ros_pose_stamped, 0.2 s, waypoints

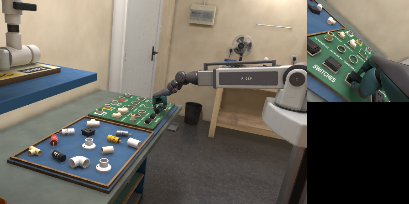R 615 -303 861, 2 -2 -100, 96 -27 2, 0, tips 16 32 122, 16 64 122, 7 32 70, -8 28 65, -17 31 56. Base. Camera 622 1097 1337, 1 -95 -30, -99 -5 11
pose: {position: {x: 0.6147, y: -0.3026, z: 0.8614}, orientation: {x: 0.797, y: 0.604, z: -0.001, w: 0.014}}
gripper: {position: 0.0004}
thumb: {thumb_x: 0.0156, thumb_y: 0.0324, thumb_z: 0.1216}
index: {index_x: 0.0155, index_y: 0.0636, index_z: 0.1224}
middle: {middle_x: 0.0069, middle_y: 0.0321, middle_z: 0.0697}
ring: {ring_x: -0.0080, ring_y: 0.0282, ring_z: 0.0645}
little: {little_x: -0.0166, little_y: 0.0307, little_z: 0.0562}
base: {forward: 0.0000, left: 0.0000, turn_left: 0.000}

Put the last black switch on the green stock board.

pose: {position: {x: 0.6149, y: -0.3027, z: 0.8555}, orientation: {x: 0.797, y: 0.604, z: -0.001, w: 0.014}}
gripper: {position: 0.0000}
thumb: {thumb_x: 0.0171, thumb_y: 0.0446, thumb_z: 0.1175}
index: {index_x: 0.0169, index_y: 0.0517, index_z: 0.1195}
middle: {middle_x: 0.0068, middle_y: 0.0320, middle_z: 0.0694}
ring: {ring_x: -0.0082, ring_y: 0.0283, ring_z: 0.0628}
little: {little_x: -0.0164, little_y: 0.0311, little_z: 0.0576}
base: {forward: 0.0002, left: -0.0001, turn_left: 0.000}
